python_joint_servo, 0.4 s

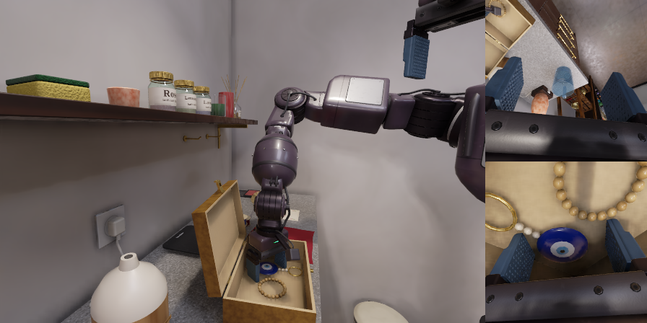R joints 83 68 -122 102 -93 41 -48, 503 -372 19, 1 -2 -100, 99 13 0, 86. L joints 107 37 -65 98 -67 100 -92, 457 -41 470, 0 0 -100, 0 100 0, 94. Torso joints 328. Camera 829 89 390, -47 -87 -15, -88 47 1
right.servo_j([1.448, 1.181, -2.134, 1.778, -1.615, 0.720, -0.838])
right.gripper.move(0.086)
left.servo_j([1.868, 0.645, -1.128, 1.719, -1.170, 1.741, -1.604])
left.gripper.move(0.094)
torso.move(0.328)

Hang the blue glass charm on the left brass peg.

right.servo_j([1.449, 1.182, -2.136, 1.782, -1.630, 0.717, -0.825])
right.gripper.move(0.046)
left.servo_j([1.868, 0.644, -1.128, 1.718, -1.170, 1.741, -1.605])
